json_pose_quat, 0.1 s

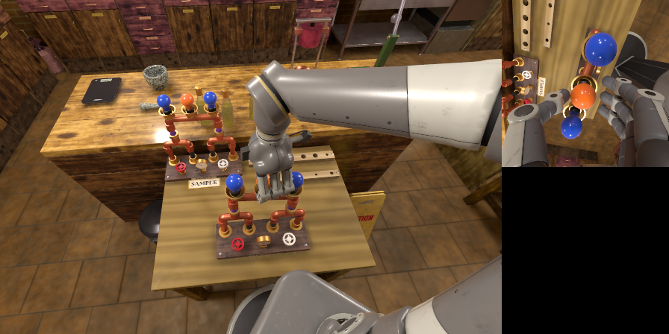R 294 332 397, 0 0 -100, -64 -77 0, 54, tips 0 -40 175, 30 37 178, 0 37 178, -30 37 178. Base. Head 32 55. Camera 0 195 922, 48 30 -82, 53 -85 0
{"arm": {"position": [0.294, 0.332, 0.397], "rotation": [0.001, -0.941, 0.339, 0.000], "gripper": 0.054, "thumb": [0.000, -0.040, 0.175], "index": [0.030, 0.037, 0.178], "middle": [0.000, 0.037, 0.178], "ring": [-0.030, 0.037, 0.178]}, "base": [0.000, 0.000, 0.000], "head": [0.563, 0.965]}

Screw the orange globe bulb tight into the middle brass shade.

{"arm": {"position": [0.294, 0.334, 0.397], "gripper": 0.033, "thumb": [0.000, -0.029, 0.175], "index": [0.030, 0.025, 0.178], "middle": [0.000, 0.025, 0.178], "ring": [-0.030, 0.025, 0.178]}, "head": [0.561, 0.965]}
